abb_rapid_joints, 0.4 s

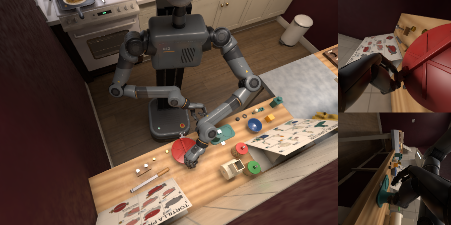R joints 17 34 -68 126 9 -35 -36, 389 124 88, 68 35 -64, -33 93 15, 18, tips 17 22 124, 26 70 125, 6 44 75, -13 40 66. L joints 51 43 -73 95 21 -32 14, 649 14 70, 52 8 -85, -38 91 -14, 7, tips 17 -29 123, 25 -61 125, 6 -45 63, -14 -43 56. Torso joints 725. Base. Camera 809 -174 1070, -44 10 -89, 14 99 4
T_ROB_R: MoveAbsJ [16.6,34.1,-68.2,126.5,9.2,-34.8,-35.7], vmax, fine, tool0;
T_ROB_R: g_MoveTo 18.0;
T_ROB_R: Set_thumb [17.1,22.3,123.7];
T_ROB_R: Set_index [25.6,70.0,124.6];
T_ROB_R: Set_middle [5.6,43.5,74.8];
T_ROB_R: Set_ring [-13.1,40.2,66.4];
T_ROB_L: MoveAbsJ [51.1,43.2,-73.2,95.3,21.4,-31.8,14.5], vmax, fine, tool0;
T_ROB_L: g_MoveTo 7.2;
T_ROB_L: Set_thumb [16.9,-29.4,123.2];
T_ROB_L: Set_index [24.8,-61.2,124.5];
T_ROB_L: Set_middle [5.6,-44.9,62.9];
T_ROB_L: Set_ring [-13.6,-42.9,56.0];
Set_torso [725.4];
Set_base [0.0,0.0,0.0];

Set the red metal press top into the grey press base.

T_ROB_R: MoveAbsJ [16.4,34.1,-68.2,126.6,8.9,-34.9,-35.7], vmax, fine, tool0;
T_ROB_R: g_MoveTo 18.2;
T_ROB_R: Set_thumb [17.2,22.1,123.7];
T_ROB_R: Set_index [26.1,70.2,124.7];
T_ROB_R: Set_middle [5.6,43.5,74.9];
T_ROB_R: Set_ring [-13.1,40.8,66.3];
T_ROB_L: MoveAbsJ [50.2,44.1,-72.7,96.8,20.5,-32.5,15.1], vmax, fine, tool0;
T_ROB_L: g_MoveTo 0.0;
T_ROB_L: Set_thumb [24.7,-58.4,111.2];
T_ROB_L: Set_index [22.9,-36.7,112.9];
T_ROB_L: Set_middle [5.6,-45.0,62.8];
T_ROB_L: Set_ring [-13.5,-42.9,55.9];
Set_base [0.1,0.0,0.0];
